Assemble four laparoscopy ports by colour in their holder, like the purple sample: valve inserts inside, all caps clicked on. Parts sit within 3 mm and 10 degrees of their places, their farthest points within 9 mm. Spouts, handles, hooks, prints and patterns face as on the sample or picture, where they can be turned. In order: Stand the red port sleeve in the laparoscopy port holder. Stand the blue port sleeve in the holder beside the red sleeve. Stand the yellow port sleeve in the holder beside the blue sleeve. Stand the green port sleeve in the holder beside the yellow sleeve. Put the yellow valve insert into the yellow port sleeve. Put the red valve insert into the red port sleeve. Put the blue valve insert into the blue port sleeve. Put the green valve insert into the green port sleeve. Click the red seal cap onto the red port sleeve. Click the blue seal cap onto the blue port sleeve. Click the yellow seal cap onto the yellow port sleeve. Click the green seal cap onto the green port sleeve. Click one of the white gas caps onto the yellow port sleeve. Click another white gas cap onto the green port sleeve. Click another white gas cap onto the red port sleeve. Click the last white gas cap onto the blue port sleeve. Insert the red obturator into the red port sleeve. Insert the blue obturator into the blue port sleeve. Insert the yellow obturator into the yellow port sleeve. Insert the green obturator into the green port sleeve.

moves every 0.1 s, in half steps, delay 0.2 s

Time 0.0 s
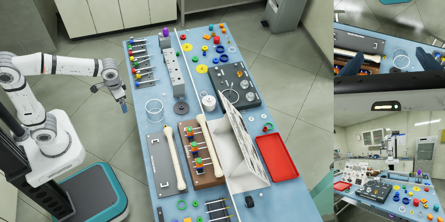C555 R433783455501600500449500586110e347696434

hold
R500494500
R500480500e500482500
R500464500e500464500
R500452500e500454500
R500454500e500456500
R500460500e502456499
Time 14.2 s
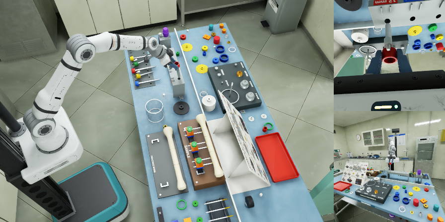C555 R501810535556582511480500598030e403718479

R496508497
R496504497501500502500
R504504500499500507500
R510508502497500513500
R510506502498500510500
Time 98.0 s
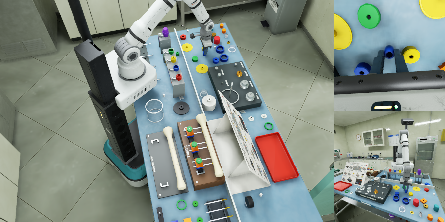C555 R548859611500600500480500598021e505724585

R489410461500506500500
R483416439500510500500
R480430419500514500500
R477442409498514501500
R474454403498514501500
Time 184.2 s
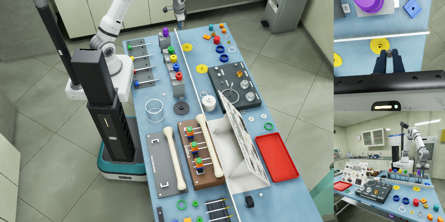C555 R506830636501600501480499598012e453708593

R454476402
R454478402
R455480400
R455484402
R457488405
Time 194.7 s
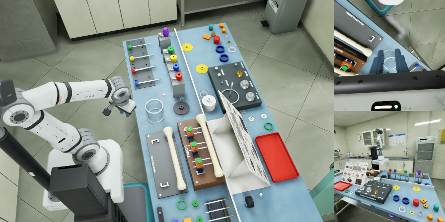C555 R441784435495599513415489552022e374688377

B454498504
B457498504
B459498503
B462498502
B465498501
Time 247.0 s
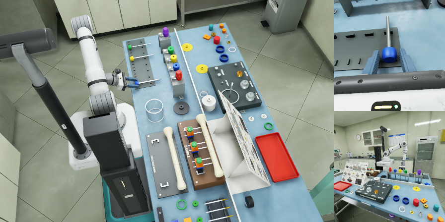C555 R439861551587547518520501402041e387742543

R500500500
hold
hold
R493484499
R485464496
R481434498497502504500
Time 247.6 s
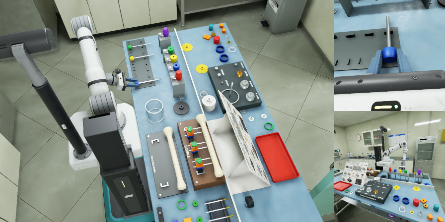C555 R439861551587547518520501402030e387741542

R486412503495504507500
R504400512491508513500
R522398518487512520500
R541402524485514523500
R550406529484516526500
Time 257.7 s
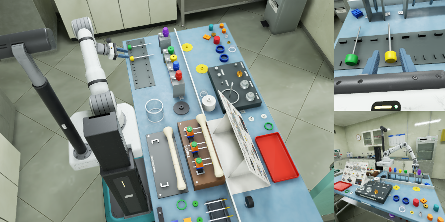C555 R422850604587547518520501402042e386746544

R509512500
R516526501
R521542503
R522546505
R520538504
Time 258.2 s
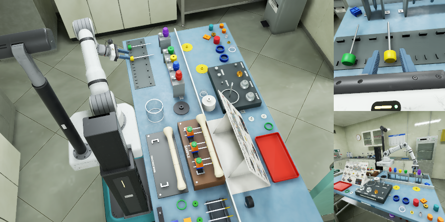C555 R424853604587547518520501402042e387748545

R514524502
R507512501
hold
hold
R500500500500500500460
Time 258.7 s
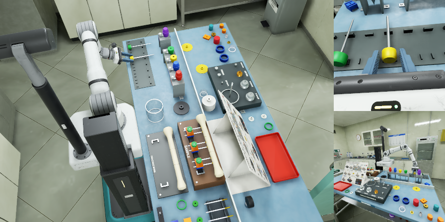C555 R428861605587547518520501402042e389754548

R500500500500500500460
R500502500500500500460
hold
hold
hold
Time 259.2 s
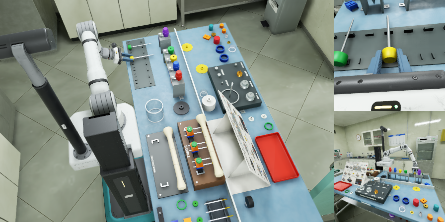C555 R428861605587547518520501402030e389754548

R492484497
R487464496
R494434492498500505500
R507412487497500513500
R522398487497500517500
R530394485496500520500
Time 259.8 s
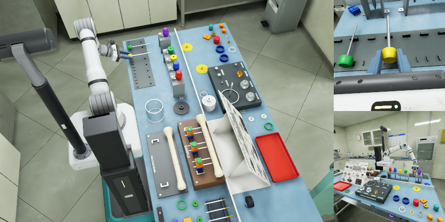C555 R427849603584550518520500402029e390742544

R535394485495500521500
R538392486495500521500
R541396484495502522500
R547400481495502527500
R552404479494500532500
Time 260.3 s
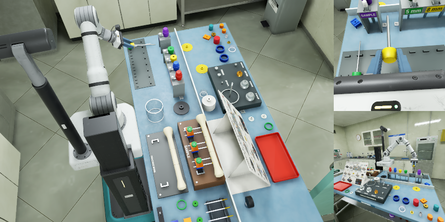C555 R435825600575564516521501402029e399720532

R559410475493500535500
R563420473492500538500
R564428472492500538500
R564438472490500538500
R564446471490500538500
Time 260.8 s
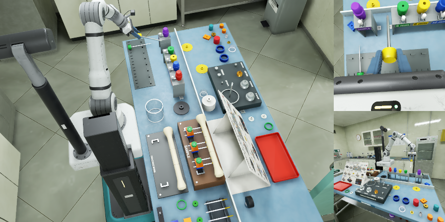C555 R451801593550586511520501402029e417699509

R564454472491500540500
R564460471493500539500
R564466471493500539500
R564470471491500540500
R564474471491498540500
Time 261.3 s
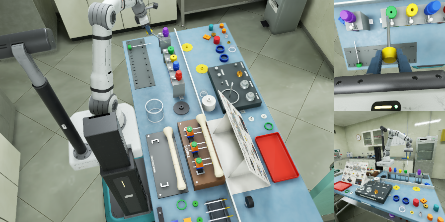C555 R467789585517598505520501402029e429696502

R564478471490498538500
R563480469490500538500
R564484471491500540500
R564486471491500540500
R564490471492500538500
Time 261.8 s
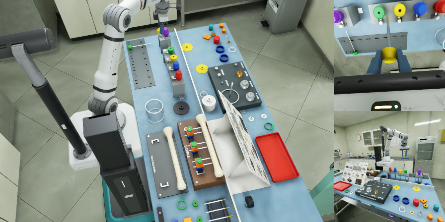C555 R483783577481598497520501402029e445702504

R555502472493500535500
R547516477493500530500
R529526486496500518500
R513526494497500508500
R501514497
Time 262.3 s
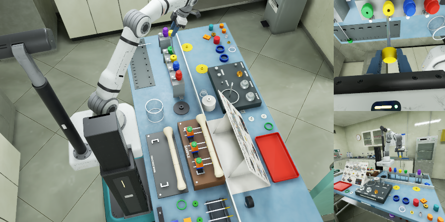C555 R497785571455589491520500402029e462714509

hold
hold
hold
hold
R500500500
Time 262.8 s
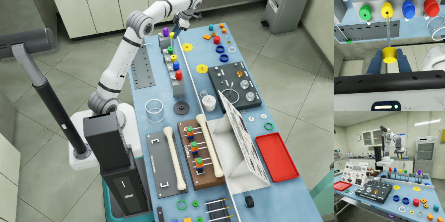C555 R497787571454588491520500402029e463715510

R500504500
R498512501
R498518501
R501518502
R500516500
R500518500
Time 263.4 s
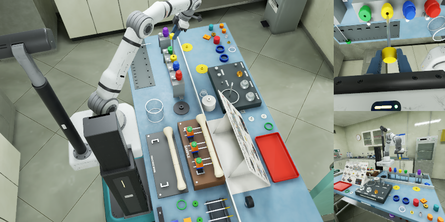C555 R496789571454588491520500402029e463716510

R500524500
R500530500
R500528500
hold
R499504498
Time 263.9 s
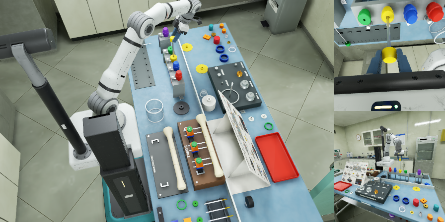C555 R497794571454588491520500402029e464717511

hold
hold
R500516500
R500536500
R500566500
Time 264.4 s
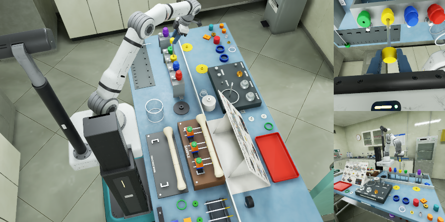C555 R497796571454588491520500402029e464717511

R500584500
R500596500
R500596500
R500578500
R500558500
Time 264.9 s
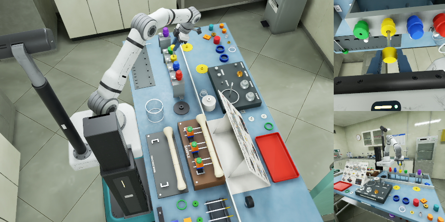C555 R497812571454588491520500402029e467723514

R500538500
R498526501
R498514501
hold
R500504500
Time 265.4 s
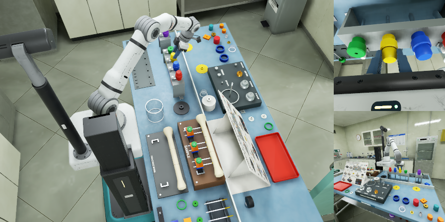C555 R497825571454588491520500402029e470728517

R500502500
R500500500
R500500500500500500512
hold
hold
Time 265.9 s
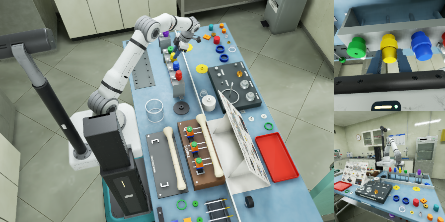C555 R497825571454588491520500402029e470728517

R500500500
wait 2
R504484500
R508468503
R507454505501500497500
R498454510501500493500
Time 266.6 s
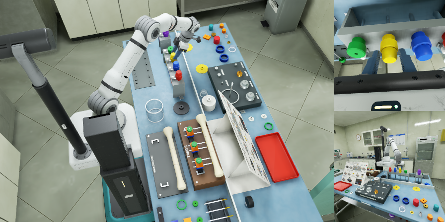C555 R497824571454588491520500402041e469727517

R479466521504500485500
R458484532505500475500
R443498542506500468500
R433504549507500465500
R431510550508500462500
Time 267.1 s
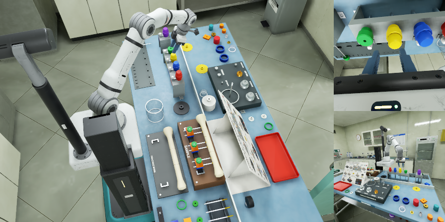C555 R492816577466594493520501402041e459718516

R431514550508500462500
R431518550508500462500
R431520550508500462500
R431522550508500462500
R430524548508500462500
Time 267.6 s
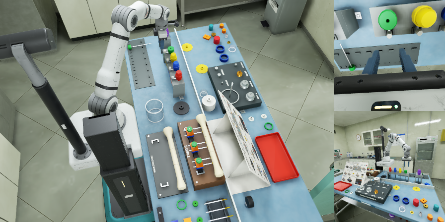C555 R476819588495600499520500402041e444712518

R432526547508500462500
R433526549508500462500
R431528550509500464500
R431528550508500462500
R431530550508500462500
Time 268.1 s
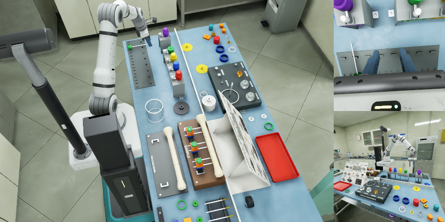C555 R457826602531595507520500402041e424715527

R431530550510500462500
R430530548510500462500
R430530548508500462500
R430530548508500462500
R430532548508500462500
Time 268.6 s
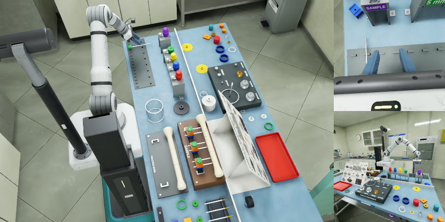C555 R439833615561578513520500402041e406729539

R428534549508500462500
R432536547509500464500
R444542539507500470500
R458546528505498478500
R478540513503498487500
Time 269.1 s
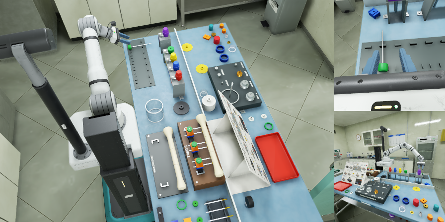C555 R423841627581556517520500402041e392749547

R491528504
R500512500502500499500
hold
R500500500
hold
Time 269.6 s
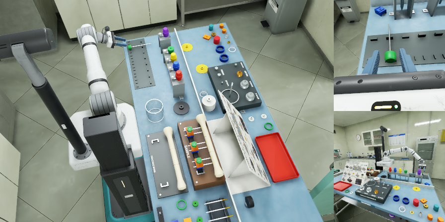C555 R417850631586547518520501402041e386765550

R503502501
R507512501
R513526503
R520540504
R524548504
R520540504
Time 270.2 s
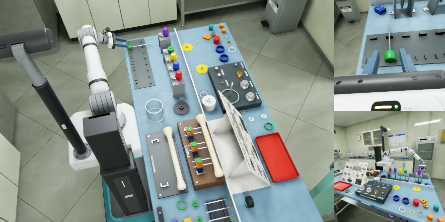C555 R418853631586547518520501402041e387769551

R513524503
R505510502
hold
R502502499
R502500499500500500460
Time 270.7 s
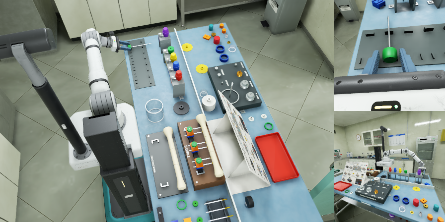C555 R422861632586547518520501402041e389774552

R500500500500500500460
R500500500500500500460
hold
R500500500500500500467
hold
hold
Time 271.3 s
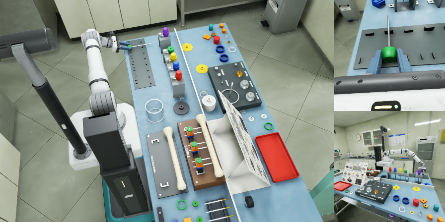C555 R422861632586547518520501402030e389774552

hold
R492484497
R484464495
R479434488499500503500
R481414480499500507500
R494400470497500513500
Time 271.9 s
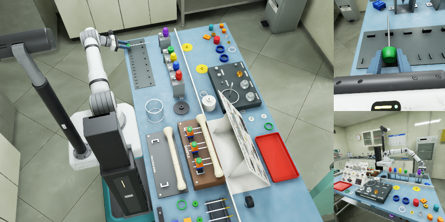C555 R419854631586547518521501402030e387768551

R511398459496502518500
R528402453494502523500
R539410452494502528500
R548414449493500530500
R556418450492500533500
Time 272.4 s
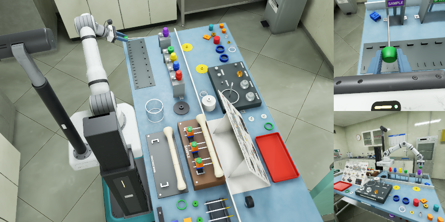C555 R423830621577562517521501402030e394735541

R562422454493500535500
R565428456492502538500
R567434460491502540500
R566440463491500540500
R568444466492500538500
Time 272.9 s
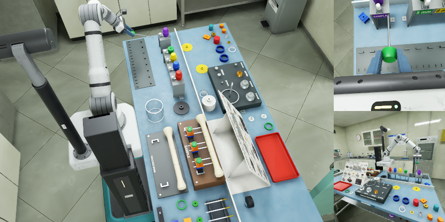C555 R438811609553584512520501402030e410711525

R569448468492500538500
R570452470491500540500
R571456471491500540500
R569460472490500538500
R568462475492500538500
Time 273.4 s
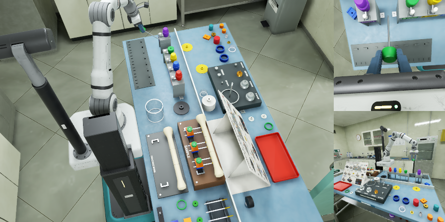C555 R456798600521598505520501402030e426704514

R569464477493500539500
R572464478491500540500
R572466478491500540500
R572470480492500538500
R572470480492500538500
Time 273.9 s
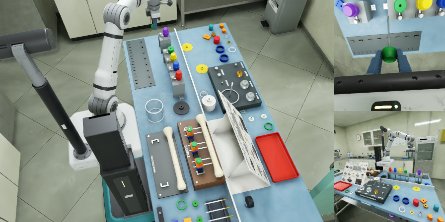C555 R472789595490599499520501402030e439706514

R571472480492500538500
R564488484493500535500
R550506488494500528500
R530518492496500518500
R513522496497500508500
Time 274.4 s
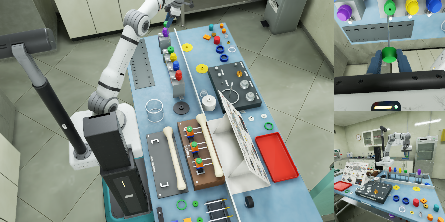C555 R491783590457590492520501402030e461724520

R501514497
hold
R500500500
hold
R500502500
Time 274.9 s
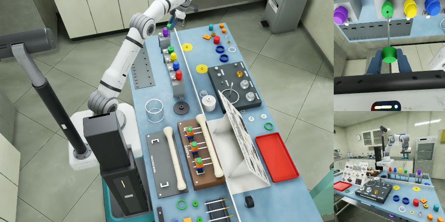C555 R492786589454588491520501402030e464727521

R500508500
R501514502
R501516502
R500516500
R499516498
R499520498
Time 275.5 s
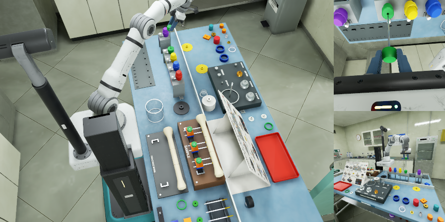C555 R493789590454588491520501402030e464728522

R500528500
R500532500
R500524500
hold
hold
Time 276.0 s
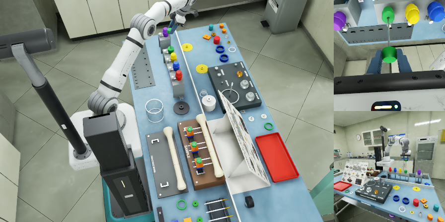C555 R493795589454588491520501402030e464729522

hold
R500516500
R500536500
R500564500
R500584500
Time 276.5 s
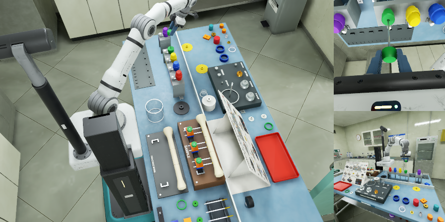C555 R493798589454588491520501402030e464729522

R499596498
R499596498
R498578501
R497558499
R497538499
